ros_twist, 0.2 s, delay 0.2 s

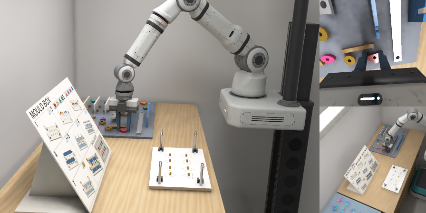R 585 203 25, 0 0 -100, -99 12 0, 29. Base. Camera 431 1720 537, 1 -96 -27, -100 -2 4

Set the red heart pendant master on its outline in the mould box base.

twist: {linear: {x: -0.014, y: 0.027, z: 0.088}, angular: {x: 0.00, y: 0.00, z: 0.00}}
gripper: {position: 0.000}
cmd_vel: {linear: {x: 0.000, y: 0.000}, angular: {z: 0.00}}
